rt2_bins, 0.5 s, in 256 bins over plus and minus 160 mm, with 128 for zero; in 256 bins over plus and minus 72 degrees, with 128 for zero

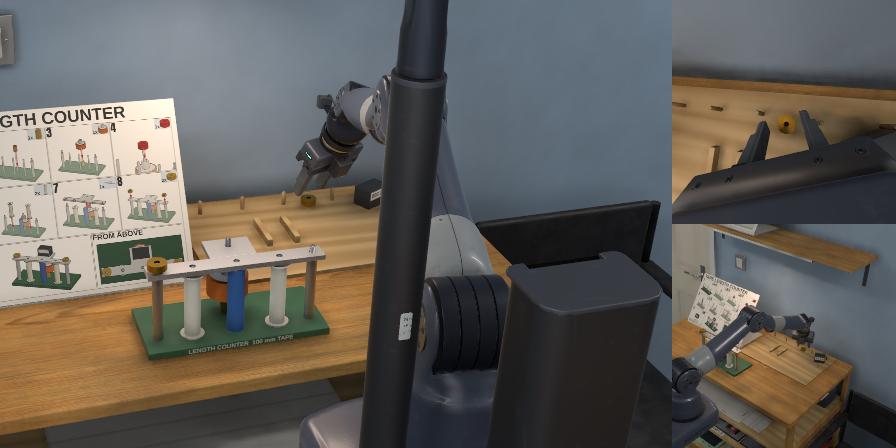R 806 -67 910, 46 19 -87, 38 -93 0, 45. Base. Camera -951 588 1805, 82 -33 -46, -35 -94 6

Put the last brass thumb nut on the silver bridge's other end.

0 128 128 110 128 128 119 150 128 128 128
